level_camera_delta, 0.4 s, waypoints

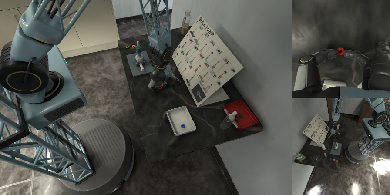R 50 798 596, 1 100 0, 85 0 52, 16, tips 0 -22 158, 30 113 167, 0 17 160, -30 114 166. Camera 1551, -3 83 55, 100 4 0

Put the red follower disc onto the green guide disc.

R498484500499500501485t500503499i500496503m500495498r500491506
